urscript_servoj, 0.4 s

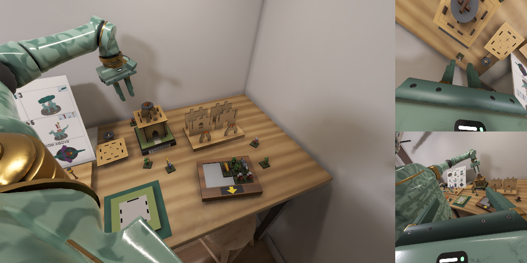R joints 36 50 -14 122 -66 80 -66, 352 -135 1198, -18 98 -7, 98 17 -12, 110. L joints 94 90 -86 80 -122 107 -137, 385 626 1021, 6 -2 -100, -100 5 -6, 27. Torso joints 342. Base. Head 41 44. Camera 126 54 1382, 54 47 -69, 66 -76 0
servoj([0.6339, 0.8801, -0.2409, 2.1320, -1.1492, 1.4007, -1.1582]) # right
rq_move(0) # right
servoj([1.6356, 1.5650, -1.4956, 1.3972, -2.1363, 1.8628, -2.3826]) # left
rq_move(191) # left
set_torso([0.342])
set_base([0.000, 0.000, 0.0000])
set_head([0.7146, 0.7667])

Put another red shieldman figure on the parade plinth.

servoj([0.6335, 0.8800, -0.2409, 2.1311, -1.1489, 1.4017, -1.1598]) # right
servoj([1.4671, 1.4976, -1.5834, 1.2045, -1.9181, 1.5261, -2.7042]) # left
set_base([0.000, 0.000, 0.0001])
